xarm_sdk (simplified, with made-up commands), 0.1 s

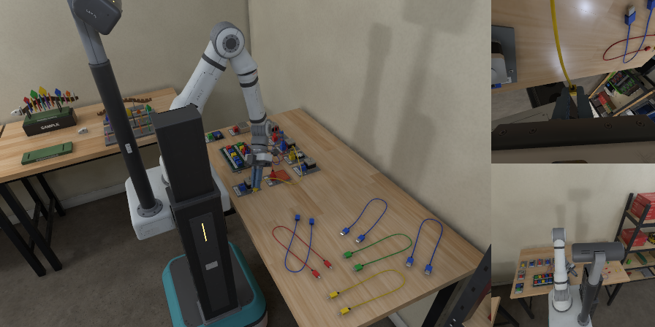R -98 -247 92, -58 40 -71, -81 -41 42, 11. Base. Camera -989 101 910, 76 -27 -60, -38 -92 -7
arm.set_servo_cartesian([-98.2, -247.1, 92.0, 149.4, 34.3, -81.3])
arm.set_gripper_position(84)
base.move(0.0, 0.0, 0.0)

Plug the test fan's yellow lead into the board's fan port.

arm.set_servo_cartesian([-37.3, -262.7, 102.1, 139.8, 22.8, -84.9])
arm.set_gripper_position(0)
base.move(-0.1, 0.0, 0.0)
